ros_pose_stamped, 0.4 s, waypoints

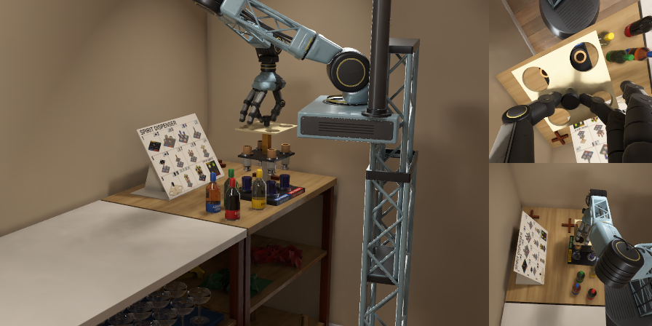R 421 -333 316, 1 1 -100, 65 76 1, 30, tips 0 -28 175, 30 98 176, 0 26 178, -30 94 176. Base. Camera -310 2367 827, 28 -93 -24, -96 -29 1
pose: {position: {x: 0.4210, y: -0.3328, z: 0.3157}, orientation: {x: 0.349, y: 0.937, z: 0.007, w: 0.000}}
gripper: {position: 0.0302}
thumb: {thumb_x: 0.0000, thumb_y: -0.0279, thumb_z: 0.1754}
index: {index_x: 0.0303, index_y: 0.0976, index_z: 0.1756}
middle: {middle_x: 0.0000, middle_y: 0.0256, middle_z: 0.1780}
ring: {ring_x: -0.0303, ring_y: 0.0943, ring_z: 0.1762}
base: {forward: 0.0000, left: 0.0000, turn_left: 0.000}

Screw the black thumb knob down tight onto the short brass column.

pose: {position: {x: 0.4228, y: -0.3328, z: 0.3159}, orientation: {x: 0.647, y: 0.762, z: 0.005, w: 0.002}}
gripper: {position: 0.0154}
thumb: {thumb_x: 0.0000, thumb_y: -0.0192, thumb_z: 0.1722}
index: {index_x: 0.0303, index_y: 0.0978, index_z: 0.1755}
middle: {middle_x: 0.0000, middle_y: 0.0089, middle_z: 0.1724}
ring: {ring_x: -0.0303, ring_y: 0.0942, ring_z: 0.1763}
